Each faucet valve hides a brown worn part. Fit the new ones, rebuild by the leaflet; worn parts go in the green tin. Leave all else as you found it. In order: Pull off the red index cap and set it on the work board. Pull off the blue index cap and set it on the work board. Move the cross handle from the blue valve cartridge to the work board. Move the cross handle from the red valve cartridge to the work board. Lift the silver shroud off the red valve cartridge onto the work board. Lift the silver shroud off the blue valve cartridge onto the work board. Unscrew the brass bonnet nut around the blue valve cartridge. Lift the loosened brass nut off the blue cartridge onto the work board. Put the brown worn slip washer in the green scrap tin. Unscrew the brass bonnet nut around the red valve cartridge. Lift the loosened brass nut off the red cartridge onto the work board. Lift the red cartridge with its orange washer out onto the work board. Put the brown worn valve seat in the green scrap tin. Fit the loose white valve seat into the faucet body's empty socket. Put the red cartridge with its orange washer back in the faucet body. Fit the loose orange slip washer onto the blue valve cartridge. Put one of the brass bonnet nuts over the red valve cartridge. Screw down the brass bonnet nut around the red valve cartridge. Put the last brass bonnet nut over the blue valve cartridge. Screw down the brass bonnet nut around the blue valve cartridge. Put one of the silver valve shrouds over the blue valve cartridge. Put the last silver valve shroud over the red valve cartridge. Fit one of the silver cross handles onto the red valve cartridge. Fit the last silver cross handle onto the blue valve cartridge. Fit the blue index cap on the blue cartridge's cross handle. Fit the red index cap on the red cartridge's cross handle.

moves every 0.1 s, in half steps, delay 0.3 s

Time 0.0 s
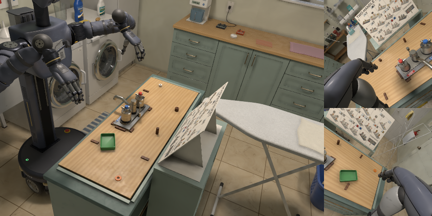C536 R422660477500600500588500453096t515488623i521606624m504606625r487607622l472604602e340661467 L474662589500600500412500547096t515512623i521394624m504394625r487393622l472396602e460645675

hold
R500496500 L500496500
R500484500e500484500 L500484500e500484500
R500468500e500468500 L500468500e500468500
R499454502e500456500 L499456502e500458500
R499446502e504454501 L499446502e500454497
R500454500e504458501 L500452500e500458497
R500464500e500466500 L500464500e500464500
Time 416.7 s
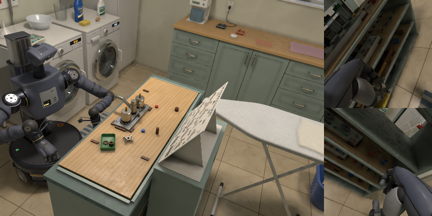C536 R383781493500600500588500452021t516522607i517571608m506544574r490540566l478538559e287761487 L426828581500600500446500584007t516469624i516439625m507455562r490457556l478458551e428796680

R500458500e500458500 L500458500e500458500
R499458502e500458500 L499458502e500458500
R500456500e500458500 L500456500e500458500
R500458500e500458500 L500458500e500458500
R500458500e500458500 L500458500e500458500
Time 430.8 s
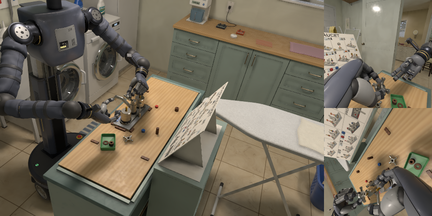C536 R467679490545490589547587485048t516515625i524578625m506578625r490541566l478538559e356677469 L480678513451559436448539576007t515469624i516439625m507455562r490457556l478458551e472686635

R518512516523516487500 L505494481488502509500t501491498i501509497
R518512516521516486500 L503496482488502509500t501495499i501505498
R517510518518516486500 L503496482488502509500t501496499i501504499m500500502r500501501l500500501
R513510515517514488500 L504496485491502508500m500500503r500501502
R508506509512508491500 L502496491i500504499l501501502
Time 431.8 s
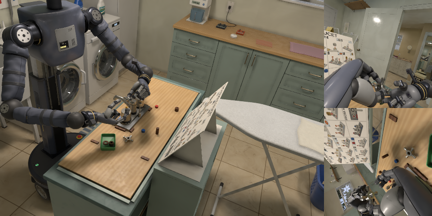C536 R474683495557457570562579499048t516515625i524578625m506578625r490541566l478538559e354692482 L482676505443543430445544571008t515470624i515438625m507455565r490458558l479459553e467690627

R519496517501494496500t500506499i500497499m500497499r500500499l500501500
R523494523t499501500i500499500m500499500r500499500
R518492522t500505499i500498500m500497499r500500499
R511490516t500499500i500500501m500500501r500500501l501500501
R507492511t500499500
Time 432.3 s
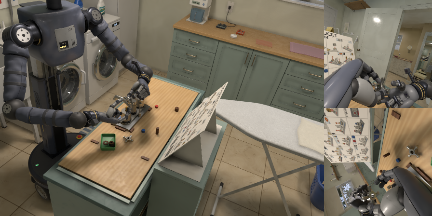C536 R477682498555456571563578500043t515519624i524576625m506576625r490540566l478539559e357693483 L482676505443543430445544571008t515470624i515438625m507455565r490458558l479459553e467690627

R507496508m500501500
R507496508
R505496509r500500499
R505494509 L500500500
hold
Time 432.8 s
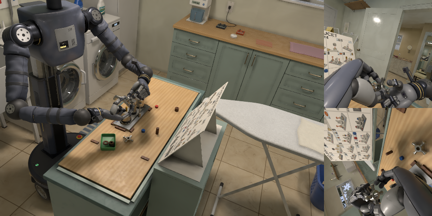C536 R480680501555456571563578500044t515518624i524576626m506576625r490540567l479539560e359693483 L482676506443543430445544571008t515470624i515438625m507455565r490458558l479459553e467690627

hold
hold
Rt500508500i500490499m500492500
Rt500512500i500487499m500489500
Rt500512500i500487499m500488500
Rt500499500i499500500m500501500
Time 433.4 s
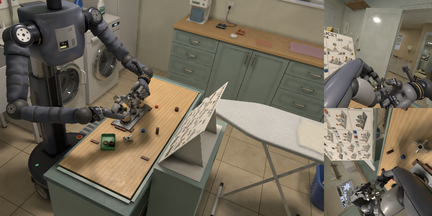C536 R481680502555456571563578500041t515519624i524574626m506575625r490540566l479539560e360693483 L482676505443543430445544571008t515470624i515438625m507455565r490458558l479459553e467690627

Rt500504499i499497500m500498500r500500499l500500499 Lt500497500i501504499m500501501r500500501
Rt501508498i499496499m500496499r500500497l500500497 Lt500498500i501503499
Rt501510498i500493499l501500497 Lt499502501i500498501m499501509r500502508l500502507
Rt501508498m500495498r500500497
Rr500500497l501501497 Lt500497499i500502499m500500505r500501504l500501504
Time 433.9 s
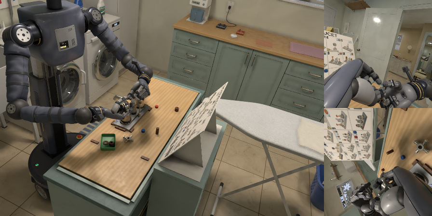C536 R481680502555456571563578500019t515530624i523563625m506565625r490540565l479539559e360693483 L482676505443543430445544571001t516465623i517443624m507456566r490458559l479459553e467690627

Rt500505499i500497499m500496499 Lt500500501i500499500m500499502r500500502l500500501
Rr500500497l500500498 Lt500495499i500504499m500500499r500500499l500499499
Rt500502500i500498500m500499501r500500497l500500498 Lt500496499m500500498r500500498l501499498
Rt500501500i500500501l500500498 Lt499501501i499499501m500500501r500500501l501500501
Rt500502500r500501498l500501498 Lt500499500i500499500m500500501r500500501l500500501
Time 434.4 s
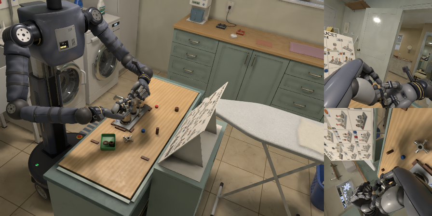C536 R481680502555456571563578500007t516537622i523558624m506560623r490540561l479540555e360693483 L482676505443543430445544571002t515465624i516441624m506456573r490460565l478461559e467690627

Rt500501500i500499500m500499500 L504498505t500499500m500500502
Rt500500501i500499500r499502499 L509492512t500501501i500499501r500500501
R500498500500498503500t500499500r499501501l500500501 L517486521t500502501
R500498497501494506500 L522482527
R498498493499492507500m500500501r500500502l500500502 L523486533504500498500t500510500i499491500
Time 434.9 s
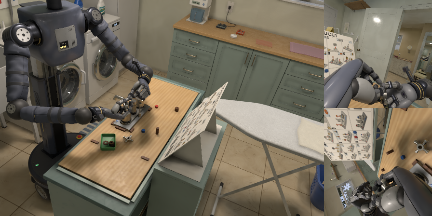C536 R481680502555456571563578500007t516537623i523557625m507560624r490541558l479541552e360693483 L483676506443543430445544571000t515464624i516442624m506457574r490460566l478461559e468690627

R499498492501490508500t499499500r500500502l501499502 L519496537512500491500t500518500i499483500
R499498492500488510500t499499501r500499503l501499502 L515502542515500487500t500517500i499483500
R499500492500486513500i500503501m499500500r500499503l501499502 L516502545518500483500
R499500489500486513500t500497501i500504501m499501500r500499506l500499504 L516504548521500483500
R498500486500486513500r500500506 L518504549522500484500
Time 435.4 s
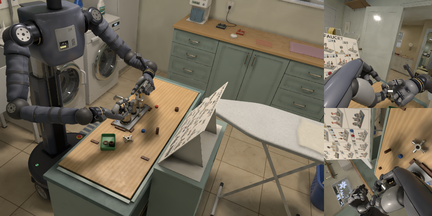C536 R480679501552459575557582505008t515535623i523557625m507560625r490541560l479540555e362689480 L488674516446551433447542574024t515480625i515426626m506457574r490460566l478461559e472686635

R497500485499486514500m500501500r500500504l500500503 L518504552523500483500
R498500483499486514500r500500504 L520504553522500482500
R496502482497486513500m500498499 L518504555522500482500
R497506480496486515500 L518504555525500481500
R496508479495486516500m499497499 L520506556525498481500
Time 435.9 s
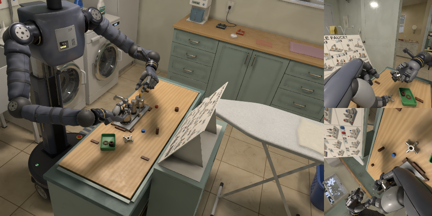C536 R480680497547465581545588512015t515533624i523561626m507564626r490540567l479539559e367683476 L493676529456571445453535581030t515484625i515422626m506457574r490460566l478461559e477677646

R497508478495486516500 L520506556525500481500
R497510475495488516500r499501500 L520504556525500481500
R497512475492488517500m500497499 L520506556525500481500
R496514472489490517500m500496499r499501499 L518506555525500481500
R495516471488490516500 L518506555525500481500
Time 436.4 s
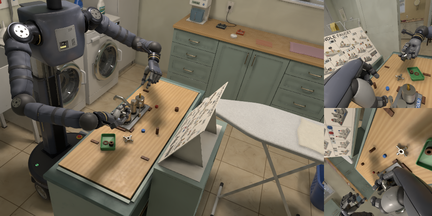C536 R479682492540475588531594513015t515532624i523561626m506563625r490540568l479539559e374676473 L499678545470588462457523587030t515484625i515422626m506457574r490460566l478461559e479668656

R494520468488490516500m499496500r500501499 L518506552523500483500
R496520466485492516500 L518506552523500483500
R496522466482494517500 L518506549522500482500
R496524466482494517500 L516506548521500483500
R494526465481496515500 L514506544519498485500
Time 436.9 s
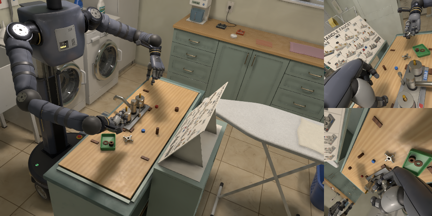C536 R477688483535490593515599505014t515532624i523561626m507562626r490540566l479539559e382668471 L505680560486597482460511591030t515484625i515422626m506457574r490460566l478461559e480661663

R495526464479496514500r499500500 L514506541518498486500
R494528462478496516500 L511504531516500489500
R495528464476498514500 L505502516
R494528462473500515500
R494530462473500515500m499496499
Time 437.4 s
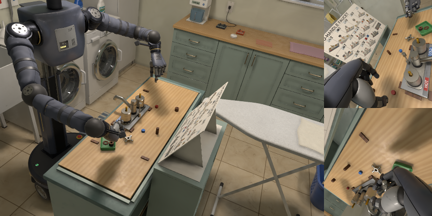C536 R476696474531512594501599487014t515532624i523561626m506562626r490540566l479539559e389660471 L509682572499600499460501592030t515484625i515422626m506457574r490460566l478461559e479656668

R494530462473500512500
R494530465473500512500
R494530465473500512500
R496530466471502511500m499496498r500501501
R496528469473502509500
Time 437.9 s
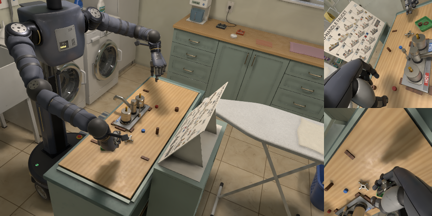C536 R474705464527537589490593464014t515532624i523561626m506561626r490540565l479539559e394655472 L509682572500600500460500592030t515484625i515422626m506457574r490460566l478461559e479656668

R495528471474502508500
R495526474475502509500r499501502
R495526474477502507500m499498500
R497522478478502506500
R497520480481502505500
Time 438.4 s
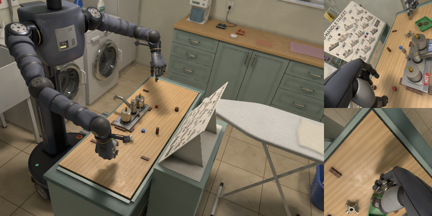C536 R472713455524560577481580443013t515532624i523561626m506560625r490540566l479539559e395654472 L509682572500600500460500592030t515484625i515422626m506457574r490460566l478461559e479656668

R498514486486500505500m500497499
hold
hold
hold
hold
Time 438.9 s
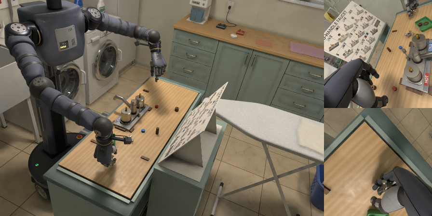C536 R472718450522571567478571433014t515532624i523561626m507562625r490540566l479539560e396654473 L509682572500600500460500592030t515484625i515422626m506457574r490460566l478461559e479656668

R498508499m499497500
R498516499
R500520500
R500518500
R499516502r499500500
R499514502497502500500t500497500i500503500m499499499
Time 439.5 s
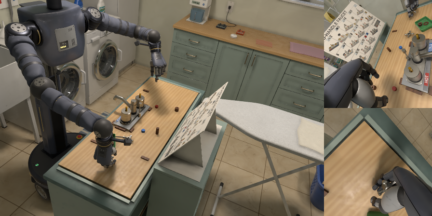C536 R472721450522571567478571433014t515532624i523561626m507562626r490540566l479539560e397655474 L509682572500600500460500592030t515484625i515422626m506457574r490460566l478461559e479656668

R502506504488502503500
R504498508479500507500t500496500i500504500m498501499r500501501
R504496511474500508500t500497500i500503500m498503500
R504496511473500509500t500497500i500503500m499504500
R503496512473500509500t500496500i500504500m499504500
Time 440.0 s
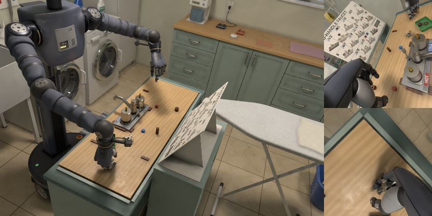C536 R472724451521576561476565428019t515529624i523564626m506563625r490540566l479539560e395656473 L509682572500600500460500592030t515484625i515422626m506457574r490460566l478461559e479656668

R505496514473500509500i501504499m500504499
R503498512473500509500t500496500i501506499m500505499
R504500511475500509500t500496500m500505500
R503502510475500509500t500495500i500504500m500506500r500500499
R502502507473500509500t500495500i499503500m500506500
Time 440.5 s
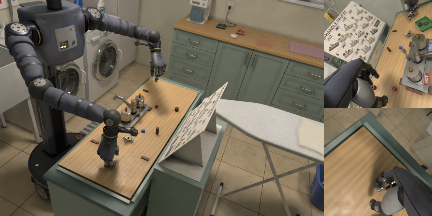C536 R473724453514591540471542414031t515524624i524570625m505571624r490541567l479539560e395655472 L509682572500600500460500592030t515484625i515422626m506457574r490460566l478461559e479656668

R502502507473500509500t500495500i499503500m501505500
R502502507473500509500t500495500i500504500m501505500
R501504506475500509500t500495500i500504500m501504500
R502504504478500508500t500495500i500505500
R499504502482500507500t500495500i500505500
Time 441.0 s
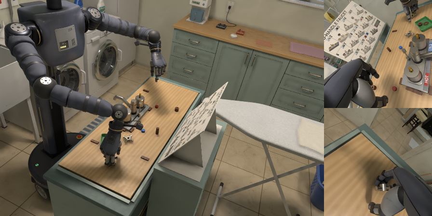C536 R473724454507598519469521407044t515518624i523576625m506579625r490541566l479539559e398654475 L509682572500600500460500592030t515484625i515422626m506457574r490460566l478461559e479656668

R500504503489500504500
R499502502494500501500
hold
R498500499
hold
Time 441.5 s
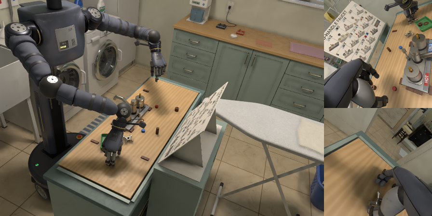C536 R473725454501600504468504405056t514511624i524582625m506582625r490541566l479539559e402655478 L509682572500600500460500592030t515484625i515422626m506457574r490460566l478461559e479656668

hold
R500492500
R500484500
R500478500
R500476500
R500464500
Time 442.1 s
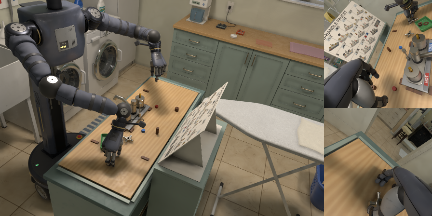C536 R473724454502600503468503405056t514511624i524582625m506582625r490541566l479539559e402654478 L510682572500600500460500592030t515484625i515422626m506457574r490460566l478461559e479656668

R500458500
R500470500
hold
hold
hold
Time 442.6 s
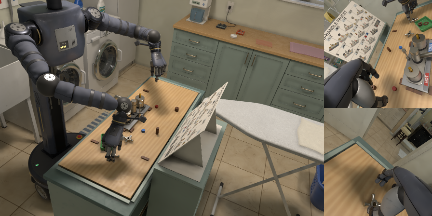C536 R473716454502600503468503405056t514511624i524582625m506582625r490541566l479539559e401650476 L509682572500600500460500592030t515484625i515422626m506457574r490460566l478461559e479656668

Ri500501501m500499500
Rt500495501i498507502m499487496
Rt500486501i495515501m498474482
Rt501481499i494518498m499467464
Rt501483498i494515497m501475461
Rm501488473
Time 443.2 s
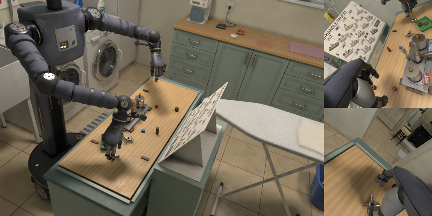C536 R473716454502600503468504405057t514510624i523585626m506579624r490541566l479539559e401650476 L509682572500600500460500592030t515484625i515422626m506457574r490460566l478461559e479656668

Rt500495499i498503499
Ri499500500m500499494
Rm500500495
R497500500500492497500t500508501i500492501
R495500504496480489500t500511502i500488502e461508472
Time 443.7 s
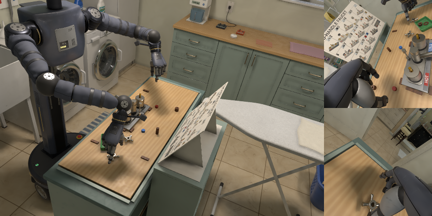C536 R473716454502600503468503405071t515488623i516606624m506543579r490541566l479539559e401650476 L509682572500600500460500592030t515484625i515422626m506457574r490460566l478461559e479656668

R492502504495472484500t500512501i500488501
R492504504496470479500t500512500i500487500
R492504504496468479500t500510500i500488500
R494504505497468480500t500511500i500488500
R495502504500468480500t500511500i500488500
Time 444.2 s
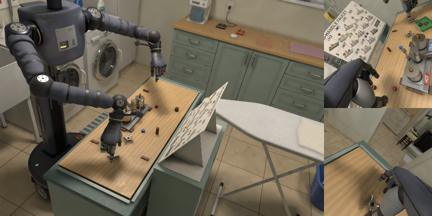C536 R473716455510600501483503401053t515500625i515593626m506543574r490541566l479539559e392651469 L509682572500600500460500592030t515484625i515422626m506457574r490460566l478461559e479656668

R495502504502468478500t500510500i500489500
R493504502502468478500t500509500i500495500
R490504503503468480500t500498500
R493504502503468480500t500503499i500494499m500500499r500500499l500500499
R493504502506470479500t500502500i500498500m501500500r500499500l501500500
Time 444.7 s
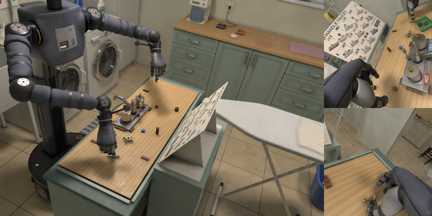C536 R472717456526596505510502401029t515515625i516575625m506543574r490541566l479539559e379652463 L510682572500600500460500592030t515484625i515422626m506457574r490460566l478461559e479656668

R494504501507470481500t500505500
R494502501507468481500t500502500i500499500m500500501l500500501
R494504501507468481500t500506499i500494499m500500499r500500499l500500499
R494504501509468482500t500502500i499500500m499500500r500501500l500500501
R494504501511468483500l501500500
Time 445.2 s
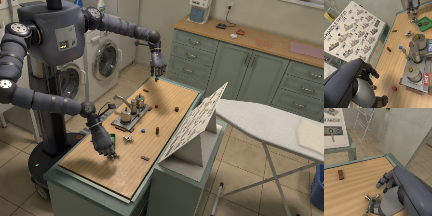C536 R471718457541589520541501409022t515520625i516571625m507543574r490540566l479539559e362652458 L509682572500600500460500592030t515484625i515422626m506457574r490460566l478461559e479656668

R496504502513468483500m500500501l500500501
R498504503512472484500
R499502502509480489500
R500502503508484493500
R504506511508486493500
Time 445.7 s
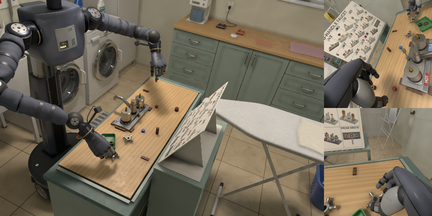C536 R469718458545580539564501423019t515523624i515571625m506543574r490541566l479539560e357651457 L509682572500600500460500592030t515484625i515422626m506457574r490460566l478461559e479656668

R502502501506488492500e562422502
R496498492
R495492486
hold
hold
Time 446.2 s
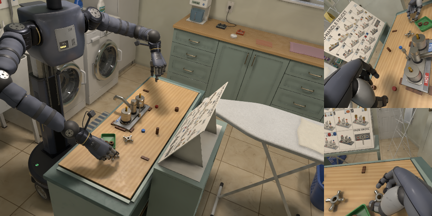C536 R470719459545573551576500435020t515522625i515571625m506543574r490541566l478539560e368635456 L509682572500600500460500592030t515484625i515422626m506457574r490460566l478461559e479656668

hold
hold
hold
hold
hold
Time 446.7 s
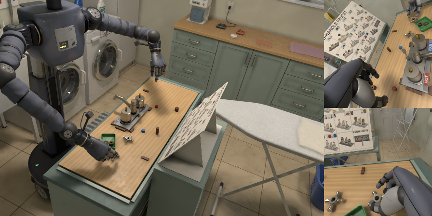C536 R469718458545573552576500434020t515522625i515571625m506543574r490541566l478539560e368634456 L509682572500600500460500592030t515484625i515422626m506457574r490460566l478461559e479656668

R499518502
R500532500
R500532500
R500522500
R500520500
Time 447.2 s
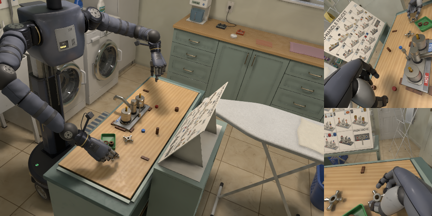C536 R469721459545573552576500435020t515522625i515571625m506543574r490541566l478539560e368635456 L509682572500600500460500592030t515484625i515422626m506457574r490460566l478461559e479656668

R498516499
hold
hold
hold
hold
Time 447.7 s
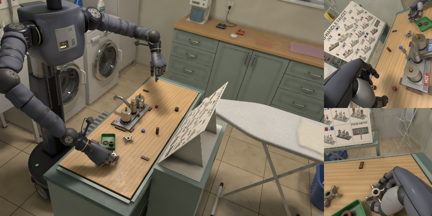C536 R469727459545573552576500435020t516523625i515571625m506543574r490541566l478539560e370640457 L509682572500600500460500592030t515484625i515422626m506457574r490460566l478461559e479656668

Rt499505500i500496500
Rt500512500i501488500
Rt500506499i501495499m500500499r500500499l501500499
Rt500506499i501495499m500500497r500500497l501500497
Rt499506498i500494498
Ri500494499m500500497r500500497l500500497
Rm500500497r500500497
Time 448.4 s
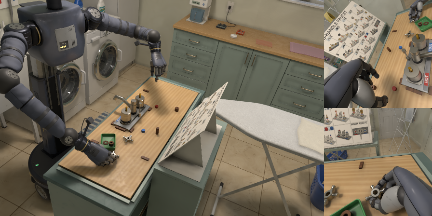C536 R469727459545573552576500435011t516529624i516565625m506543573r490541565l479539559e370640457 L509682572500600500460500592030t515484625i515422626m506457574r490460566l478461559e479656668

Rl500501498
Rm500500498r500501498
Rt500506499
hold
R501500498
hold
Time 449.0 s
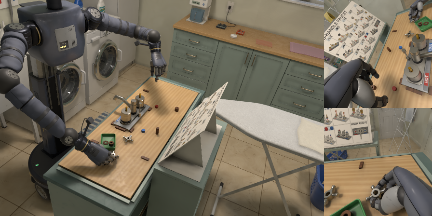C536 R469727459545573552576500435010t516529624i515564625m507543569r490541561l479540555e370640457 L509682572500600500460500592030t515484625i515422626m506457574r490460566l478461559e479656668

R500500497
hold
hold
hold
R500494500
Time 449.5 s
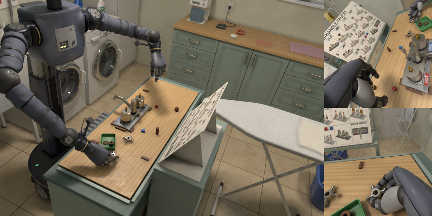C536 R469727458545573552576500435009t516529625i515564625m507543569r490541561l479540555e370640457 L509682572500600500460500592030t515484625i515422626m506457574r490460566l478461559e479656668

R500488500
R500480500
R500474500499498502500
R501464498492498507500
R503460500485498513500
R503466500479498517500t501507499i501494499m500501499
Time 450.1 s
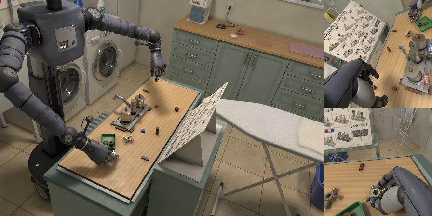C536 R469723458544573552576500435009t515529624i515564625m507543569r490541561l479540555e370637457 L509682572500600500460500592030t515484625i515422626m506457574r490460566l478461559e479656668

R504476498478496518500t501508498i501493498m500501498r500500499l500500499
R502484497478496518500t501509498i501492498r500501498l500500498
R507482498475496519500i501491498m500500497r500501497l500501498e506492502
R505484496474498520500t500509498m500500497l500501498e510488503 Le500494503
R502484497474498520500r499501498l500501498
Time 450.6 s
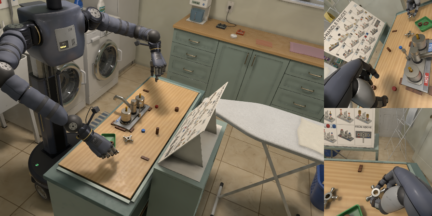C536 R469716457531587538577500437009t516530625i515564625m507544567r490542560l478540554e368631456 L509682572500600500460500592030t515484625i515422626m506457574r490460566l478461559e479656668

R505484496474498520500i501491497m500501498
R504488498474496520500e527484508
R504490498473496522500e528490509
R505490496473496522500e530492510
R507492498471496521500e539484515
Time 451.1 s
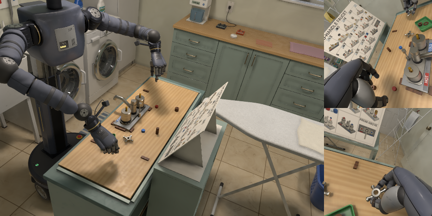C536 R470713455513598517579500439009t515530625i515564625m507545563r489543557l478542551e373627457 L509682572500600500460500592030t515484625i515422626m506457574r490460566l478461559e479655669

R505496496471498521500e542486517
R504498498470498522500
R505500496470496522500t501510497r500500499e543496520
R505502496471496521500e541508519
R504506498471498521500
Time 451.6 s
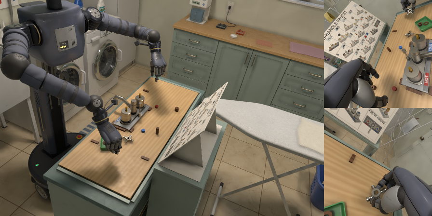C536 R470711453494599491581500441010t515530625i515564625m507545563r489543557l478542551e383624461 L509682572500600500460500592030t515484625i515422626m506457574r490460566l478461559e479656668

R504510498471498521500
R505512496470496520500
R504512498470496520500e539520525
R502514497471496521500e534534521
R502516497473498519500
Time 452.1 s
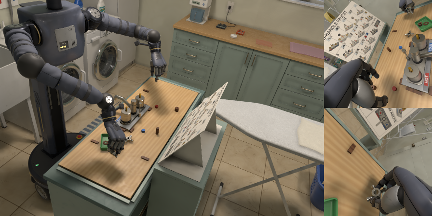C536 R471713451476591465582500443009t515531624i515564625m507545563r490543556l478542551e394626468 L509682572500600500460500592030t515484625i515422626m506457574r490460566l478461559e479655668

R502518497474498518500
R504518498472496516500
R504518498472496516500
R502518497475498516500t501506499i501494499
R504518495476498514500t501504499i501495499m500499502r500500502l501499501e525540530
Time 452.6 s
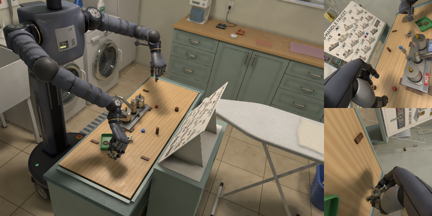C536 R471716449463573443584500446009t515531624i515564625m507545563r490543556l478542551e404633475 L509682572500600500460500592030t515484625i515422626m506457574r490460566l478461559e479655668

R502518497476496514500m500499503r500499503l501499502e514546524
R500516497479496514500m500499504l501499503e508544519
R500510497487498507500r500499502
hold
hold
